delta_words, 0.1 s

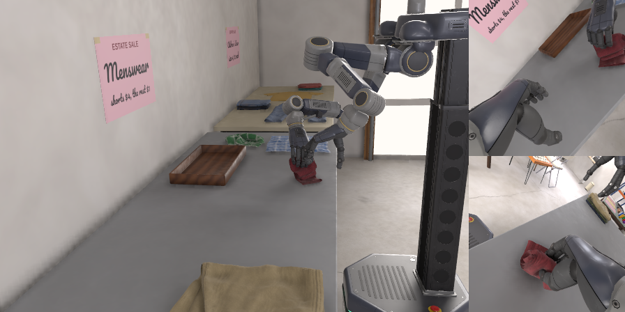R 245 536 1581, 0 100 5, 12 5 -99, 13, tips 16 36 123, 21 63 125, 4 64 125, -12 61 122, -27 62 109. L 261 425 1253, -7 100 4, 86 8 -50, 76, tips 15 -1 124, 21 -93 126, 4 -92 125, -13 -92 122, -27 -91 109. Base. Camera 1357, -2 30 95, 100 5 0

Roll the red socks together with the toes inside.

R right 1 up 5 near 3 tipaway 5 tipleft 1 close 12t500508498i500495499m500499499r500500500l500500500 L right 0 close 1t500500500i500500500m500500500r500500500l499497499
